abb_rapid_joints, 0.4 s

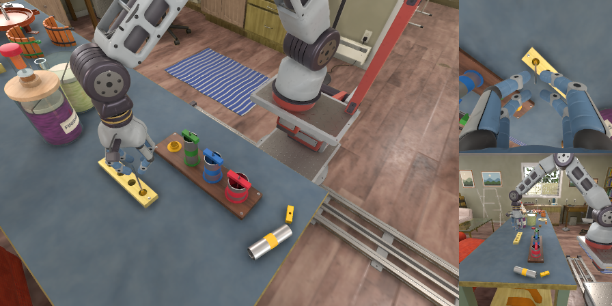R joints 12 37 93 0 50 33, 876 -128 124, 0 0 -100, 70 -71 0, 14, tips 19 -15 147, 18 15 147, -18 15 147, -18 -15 147. Torso joints 391. Camera 1034 262 623, -52 -37 -77, -64 77 6
MoveAbsJ [12.4,37.0,92.8,0.3,50.3,32.5], vmax, fine, tool0;
g_MoveTo 14.0;
Set_thumb [18.7,-15.1,146.6];
Set_index [18.4,14.9,146.7];
Set_middle [-18.4,14.9,146.7];
Set_ring [-18.4,-15.2,147.1];
Set_torso [391.2];

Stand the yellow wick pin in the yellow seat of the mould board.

MoveAbsJ [12.4,39.6,93.9,0.4,46.5,32.5], vmax, fine, tool0;
g_MoveTo 14.3;
Set_thumb [18.6,-15.0,146.9];
Set_index [18.4,14.9,147.0];
Set_middle [-18.4,15.2,147.0];
Set_ring [-18.4,-15.7,146.9];
